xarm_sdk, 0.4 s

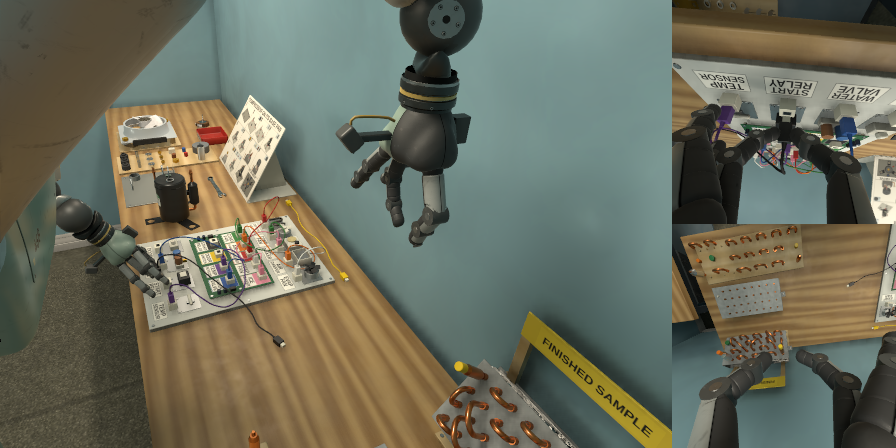R 538 -144 523, 0 0 -100, 0 100 0, 27, tips 0 -23 145, 23 103 129, 0 21 147, -23 103 129. L 215 476 78, 61 -1 -80, -4 100 -4, 9, tips 0 16 144, 23 -77 145, 0 -11 146, -23 -77 145. Base. Camera 268 -537 807, 34 78 -53, 92 -38 5
right.set_servo_cartesian([538.2, -144.5, 522.8, -179.8, -0.2, 180.0])
right.set_gripper_position(179)
right.move_thumb(0.0, -22.8, 144.7)
right.move_index(23.0, 102.7, 129.0)
right.move_middle(0.0, 21.4, 146.6)
right.move_ring(-23.0, 102.7, 129.0)
left.set_servo_cartesian([214.7, 475.8, 77.7, -177.2, 37.2, -176.2])
left.set_gripper_position(63)
left.move_thumb(0.0, 15.6, 144.3)
left.move_index(23.0, -77.2, 145.3)
left.move_middle(0.0, -11.5, 145.7)
left.move_ring(-23.0, -77.1, 144.8)
base.move(0.0, 0.0, 0.0)

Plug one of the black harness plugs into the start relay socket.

right.set_servo_cartesian([538.5, -144.4, 522.7, -179.8, -0.2, 180.0])
right.set_gripper_position(180)
right.move_thumb(0.0, -22.9, 144.5)
right.move_index(23.0, 102.2, 129.1)
right.move_middle(0.0, 21.3, 146.7)
right.move_ring(-23.0, 102.2, 129.1)
left.set_servo_cartesian([232.4, 479.3, 68.8, -175.8, 32.9, -176.0])
left.set_gripper_position(0)
left.move_thumb(0.0, -5.4, 134.3)
left.move_index(23.0, -77.1, 145.4)
left.move_middle(0.0, 19.5, 127.7)
left.move_ring(-23.0, -77.2, 144.7)
base.move(0.1, 0.0, 0.0)
